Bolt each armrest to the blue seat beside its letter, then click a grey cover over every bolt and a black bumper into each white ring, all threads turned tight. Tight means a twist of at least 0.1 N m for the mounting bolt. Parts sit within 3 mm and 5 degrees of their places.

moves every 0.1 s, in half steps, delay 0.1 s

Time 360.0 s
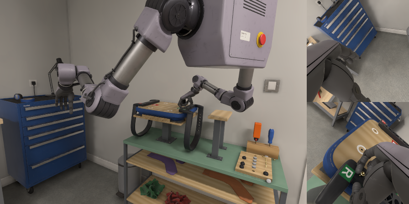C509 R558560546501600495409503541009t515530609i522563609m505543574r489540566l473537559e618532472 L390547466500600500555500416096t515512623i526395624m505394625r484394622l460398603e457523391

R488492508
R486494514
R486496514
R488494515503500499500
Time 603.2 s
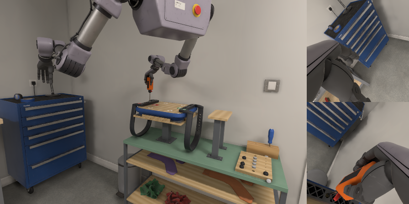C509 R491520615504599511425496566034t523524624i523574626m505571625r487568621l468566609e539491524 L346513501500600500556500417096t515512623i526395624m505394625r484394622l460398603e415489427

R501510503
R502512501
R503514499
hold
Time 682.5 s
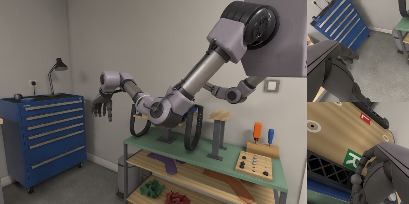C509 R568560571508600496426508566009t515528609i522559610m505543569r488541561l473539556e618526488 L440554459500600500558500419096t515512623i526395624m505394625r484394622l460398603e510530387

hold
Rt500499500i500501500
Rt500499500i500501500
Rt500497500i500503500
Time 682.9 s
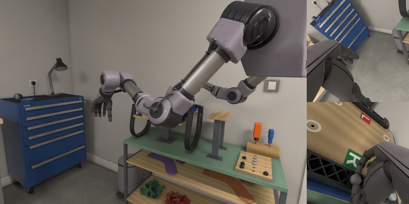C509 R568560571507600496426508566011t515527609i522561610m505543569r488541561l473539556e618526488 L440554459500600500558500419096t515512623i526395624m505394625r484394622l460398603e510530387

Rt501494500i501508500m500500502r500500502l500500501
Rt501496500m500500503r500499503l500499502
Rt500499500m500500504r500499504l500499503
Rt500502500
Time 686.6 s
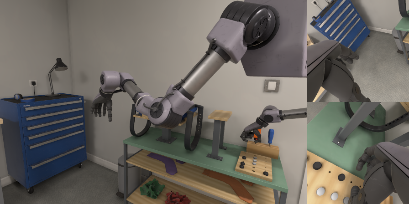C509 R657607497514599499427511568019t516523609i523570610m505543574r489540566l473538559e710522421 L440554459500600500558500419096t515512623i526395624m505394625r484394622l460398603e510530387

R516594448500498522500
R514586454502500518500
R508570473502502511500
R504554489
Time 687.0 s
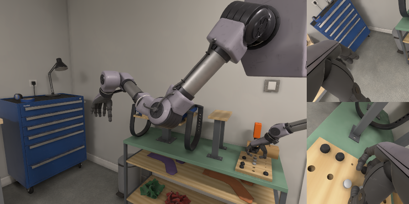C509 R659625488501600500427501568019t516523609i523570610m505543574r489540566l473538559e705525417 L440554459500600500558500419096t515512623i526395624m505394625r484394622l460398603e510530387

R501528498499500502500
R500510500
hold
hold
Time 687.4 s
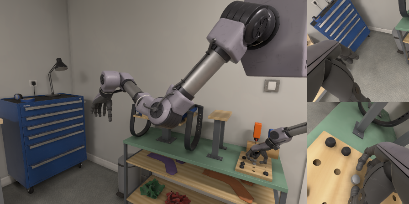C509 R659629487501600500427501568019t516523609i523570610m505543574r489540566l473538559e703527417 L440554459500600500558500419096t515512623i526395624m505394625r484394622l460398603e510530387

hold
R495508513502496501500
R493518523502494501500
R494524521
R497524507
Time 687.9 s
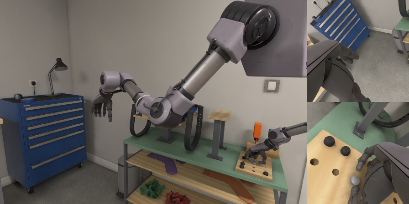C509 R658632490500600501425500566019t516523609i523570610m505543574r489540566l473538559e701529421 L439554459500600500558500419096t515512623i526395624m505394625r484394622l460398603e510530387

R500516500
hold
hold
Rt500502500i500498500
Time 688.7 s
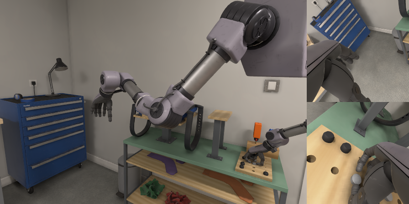C509 R658634491500600501425500566013t516527609i523566610m505543574r489540566l473538559e700530422 L440554459500600500558500419096t515512623i526395624m505394625r484394622l460398603e510530387

Ri500495500
Ri500495500
Ri500495500
Ri500495500
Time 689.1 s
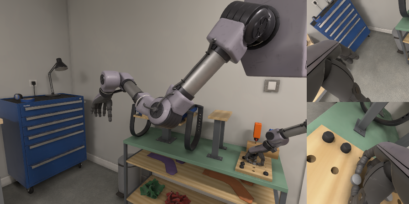C509 R658634491500600501425500566013t516523609i522560610m505543574r489540566l473538559e700530422 L440554459500600500558500419096t515512623i526395624m505394625r484394622l460398603e510530387

Ri500499500
R501500498t500503499i500499498m500500499r500500499l500500499
Rm500500497r500500498l500500498
Ri500498499r500500497l500500497
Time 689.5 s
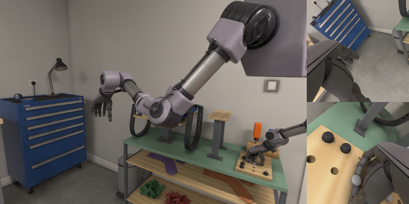C509 R658634491500600501425500566011t516524608i522558609m505543573r489540565l473538559e700530422 L439554459500600500558500419096t515512623i526395624m505394625r484394622l460398603e510530387

Rm500500497
Rr500501498
hold
Rm500500499
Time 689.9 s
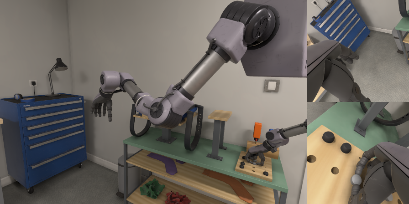C509 R658634491500600501425500566010t516525608i522558609m505543569r489541562l473538556e700530422 L439554459500600500558500419096t515512623i526395624m505394625r484394622l460398603e510530387

Rl500501499
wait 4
R503500499
hold
hold
R501482498499498502500r500500499
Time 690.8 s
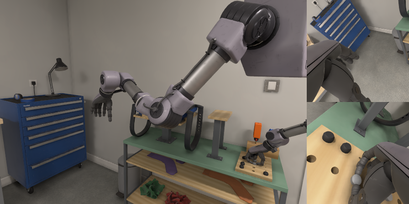C509 R658634491500600501425500566010t516525608i522558609m505543569r489541562l473539555e700530422 L439554459500600500558500419096t515512623i526395624m505394625r484394622l460398603e510530387

R500460500499496502500
R499432508501494498500t500502500i500498500
R494410517501496496500
R487398529504500491500
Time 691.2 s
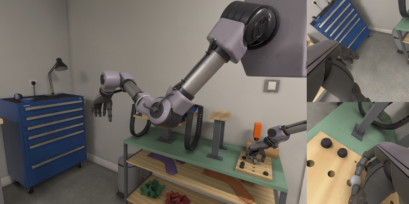C509 R658624492501600501423500564009t516526608i522557610m505543569r488541561l473539555e708524421 L440554459500600500558500419096t515512623i526395624m505394625r484394622l460398603e510530387

R482398540508506486500i500497498
R478398545512510485500
R478396547515514484500
R481396549517518483500
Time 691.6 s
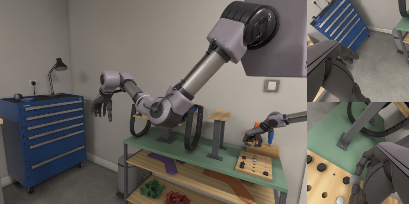C509 R655602500510599506426503567009t515526609i522557610m505543569r488541561l473539555e712520422 L439554459500600500558500419096t515512623i526395624m505394625r484394622l460398603e510530387

R483396549519520484500
R484398547520522486500
R486398548520522486500
R485400550520522488500
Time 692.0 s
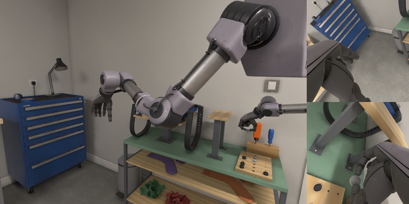C509 R652580510522596517437501578009t515526609i522557610m505543569r488541561l473539555e709523424 L440554459500600500558500419096t515512623i526395624m505394625r484394622l460398603e510530387

R479402554520520493500
R469410559516518498500
R455418562512516502500
R436436561506510507500
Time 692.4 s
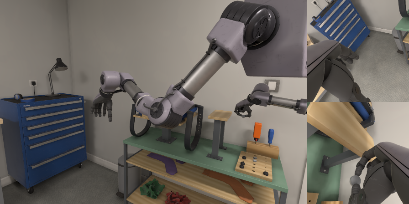C509 R647560522529593525449493586009t515526609i522557610m505543569r488541561l473539555e695535432 L440554459500600500558500419096t515512623i526395624m505394625r484394622l460398603e510530387

R422456558498502510500
R406470556492498514500
R401480552490494515500
R395488545487492516500
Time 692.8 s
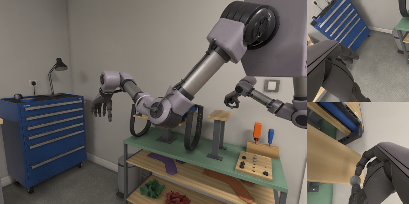C509 R629552534521595522451490587009t515526609i522557610m505543569r488541561l473539555e666547445 L440554459500600500558500419096t515512623i526395624m505394625r484394622l460398603e510530387

R396492541485492516500
R395494539483490515500
R391496537484490513500
R393496534484490513500
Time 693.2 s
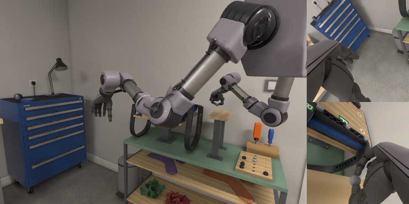C509 R606550542509599512446495584009t515526609i522557610m505543569r488541561l473539555e642546457 L439554459499600500558501419096t515512623i526395624m505394625r484394622l460398603e510530387

R393496532484490513500
R413496526487492510500
R430498520491492507500
R462498511494496504500
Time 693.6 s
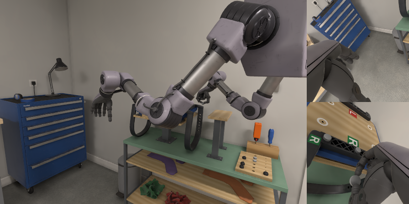C509 R585549548501600502441499581009t515526609i522557610m505543569r488541561l473539555e627541465 L439554459500600500558501419096t515512623i526395624m505394625r484394622l460398603e510530387

hold
hold
hold
R500500500 L500498500
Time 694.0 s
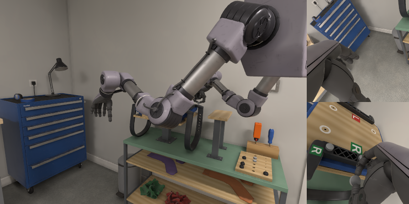C509 R582549548500600500440500580009t515526609i522557610m505543569r488541561l473539555e626540466 L440554459500600500558500419096t515512623i526395624m505394625r484394622l460398603e510530387

R500490500e502490501 L500490500e500490500
R500476500e502474501 L500476500e500474500
R500464500e502464501 L500464500e500462500
R500468500e503466499 L499466502e500466500
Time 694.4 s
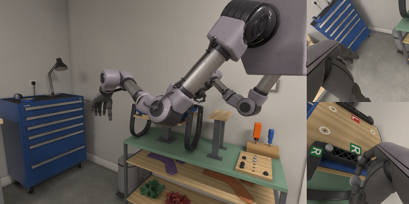C509 R582546548500600500440500580009t515526609i522557610m505543569r488541561l473539555e626535466 L440550459500600500558500419096t515512623i526395624m505394625r484394622l460398603e510526387

R500482500e500480500 L500482500e500480500
hold
hold
hold
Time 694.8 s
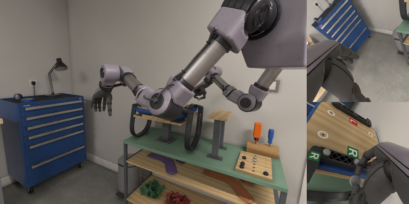C509 R582542548500600500440500580009t515526609i522557610m505543569r488541561l473539555e626533466 L440547459500600500558500419096t515512623i526395624m505394625r484394622l460398603e510523387

hold
B501500500
B507503503
B518507507
B529511511
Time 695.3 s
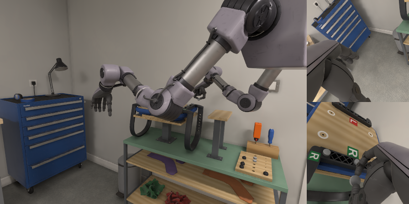C509 R580542549500600500440500580009t515526609i522557610m505543569r488541561l473539555e622533468 L438547459500600500559500419096t515512623i526395624m505394625r484394622l460398603e507523388

B540516514
B548519518
B555522521
B560524522
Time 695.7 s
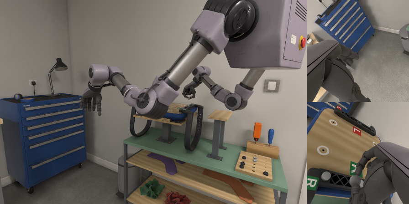C509 R557542558500600500436500577009t515526609i522557610m505543569r488541561l473539555e601533479 L420547461500600500562501422096t515512623i526395624m505394625r484394622l460398603e490523394

B562525523
B561525523
B559524522
B556523521
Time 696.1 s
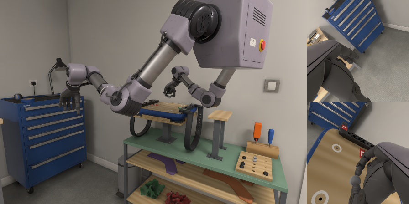C509 R522542569500600500431500572009t515526609i522557610m505543569r488541561l473539555e572533493 L391546463500600500567501426096t515512623i526395624m505394625r484394622l460398603e467523400

B551521519
B543517516
B533513512
B522509509
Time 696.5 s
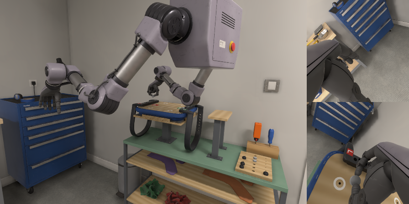C509 R494542575500600500427500569009t515526609i522557610m505543569r488541561l473539555e550533502 L369546463500600500571501430096t515512623i526395624m505394625r484394622l460398603e450523404

B511505505
hold
hold
hold
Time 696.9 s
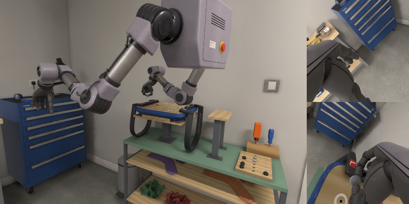C509 R489542576500600500426500568009t515526609i522557610m505543569r488541561l473539555e547533503 L365546462500600500572500431096t515512623i526395624m505394625r484394622l460398603e447523404

hold
hold
hold
R499500502
R495504513500498500500
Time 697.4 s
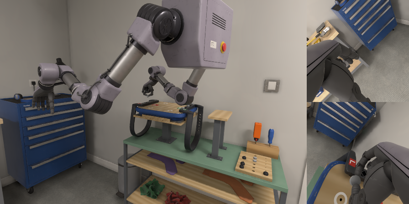C509 R489542576500600500426500568009t515526609i522557610m505543569r488541561l473539555e547533503 L365547462500600500572500431096t515512623i526395624m505394625r484394622l460398603e447523404

R490510531500496500500
R480520557
R473530575
R469534585502502501500
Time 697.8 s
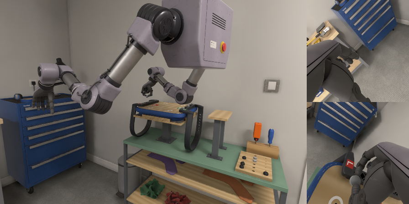C509 R486545584500600500425500566009t515526609i522557610m505543569r488541561l473539555e547530512 L365547462500600500572500431096t515512623i526395624m505394625r484394622l460398603e447523404

R470538583502504501500
R482540553
R493542523
R501530503502502501500
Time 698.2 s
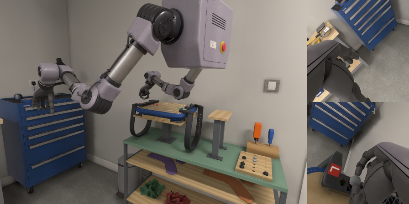C509 R481553598500600500426500568009t515526609i522557610m505543569r488541561l473539555e545526520 L365546463500600500572501431096t515512623i526395624m505394625r484394622l460398603e447523404

R501512498
hold
R499498502500500500500
R500500500
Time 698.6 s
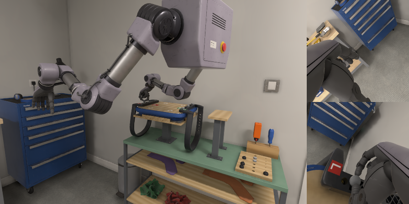C509 R481556598500600500427500568009t515526609i522557610m505543569r488541561l473539555e545526519 L365547462500600500572500431096t515512623i526395624m505394625r484394622l460398603e447523404

hold
R499500497
R495504492495498492500
R491508486491496486500
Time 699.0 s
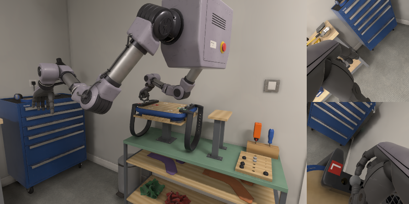C509 R481556597502600499427502568009t515526609i522557610m505543569r488541561l473539555e544526519 L365547462500600500572500431096t515512623i526395624m505394625r484394622l460398603e447523404

R490508487491496486500
R494510489493498491500
R498512495496498494500
R499512497i500498500
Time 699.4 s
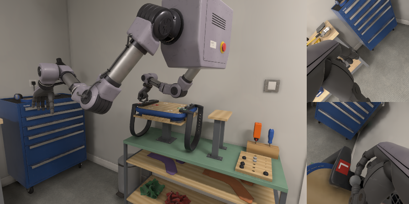C509 R480559595510599494426512566009t515526609i522557610m505543569r488541561l473539555e540524520 L365547462500600500572500431096t515512623i526395624m505394625r484394622l460398603e447523404

Ri500499500
Rt500499500i500501500
R502502501
Rt500498500i500501499
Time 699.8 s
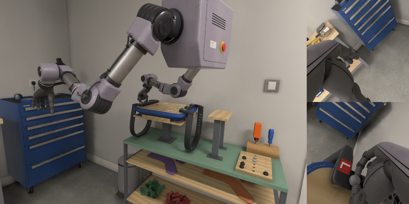C509 R479559595510599494425512566010t515526608i522558610m505543569r488541561l473539555e540524520 L365547462500600500572500431096t515512623i526395624m505394625r484394622l460398603e447523404

R500500500t500498500i500501499
Rt500496500i500503500
Rt500494500i501509500m500500502r500500501l500500501
Rt500497500i501509500m500500503r500499503l500499503
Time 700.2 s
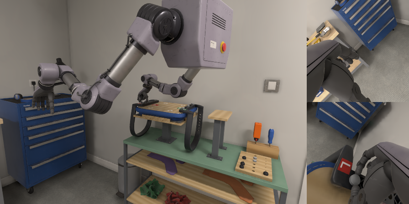C509 R479560595510599494425512566016t515522608i522562610m505543570r488541561l473539556e540524520 L365547462500600500572500431096t515512623i526395624m505394625r484394622l460398603e447523404

Rt501500500m500500504r500499504
Rt500503500l500499503
Rt500503500m500500502r500500502
hold
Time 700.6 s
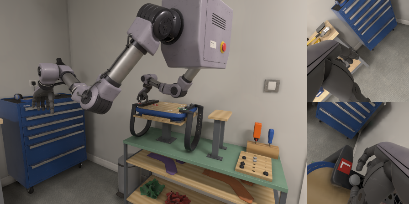C509 R479559595510599494425512566018t515523608i523569609m505543574r489540565l473537559e540524520 L365547462500600500572500431096t515512623i526395624m505394625r484394622l460398603e447523404

hold
R500482500500498500500t500499500i500502500
R505462498499498502500
R528444489503504503500
R555442479508514501500
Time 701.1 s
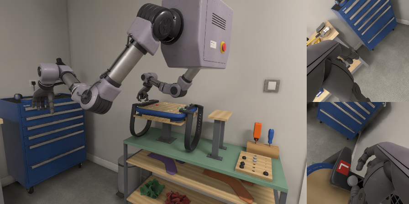C509 R480554595509599494425511565019t515523608i523570609m505543574r489540566l473537559e542524520 L365546462500600500572500431096t515512623i526395624m505394625r484394622l460398603e447523404

R581454467511524498500
R594470461513530499500
R601482460515536499500
R602492458514536497500
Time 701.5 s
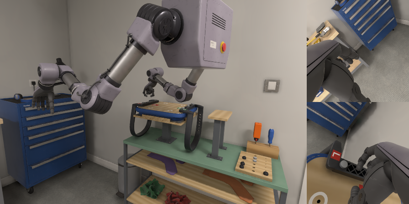C509 R497545588508600502438504578020t515522608i523571609m505543574r489540566l473537559e553533510 L365546462500600500572500431096t515512623i526395624m505394625r484394622l460398603e447523404

R602494458514536497500
R602496458514536497500
R602496458515536495500
R600496457515536495500
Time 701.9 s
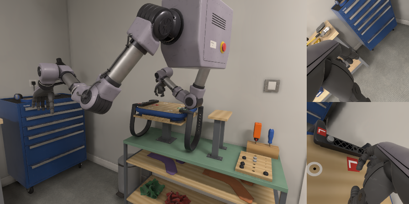C509 R519544580511599510460495592020t515522608i523571609m505543574r489540566l473537559e566539496 L365547462500600500572500431096t515512623i526395624m505394625r484394622l460398603e447523404

R601494455515538495500
R603494454515538495500
R601494455515536495500
R601494455515536495500
